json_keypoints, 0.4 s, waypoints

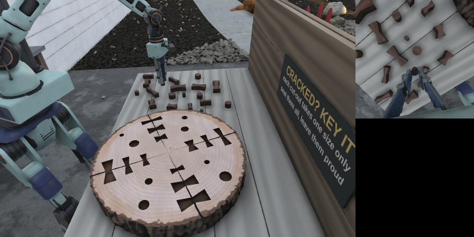R 391 432 88, 0 1 -100, -1 -100 -1, 20. Base. Camera 903 -437 574, -37 72 -59, 91 40 -8
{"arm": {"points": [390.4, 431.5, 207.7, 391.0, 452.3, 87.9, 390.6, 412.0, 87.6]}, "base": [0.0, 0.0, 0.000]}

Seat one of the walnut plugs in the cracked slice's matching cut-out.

{"arm": {"points": [488.1, 321.2, 237.1, 488.6, 331.3, 117.1, 488.4, 310.9, 117.2]}}
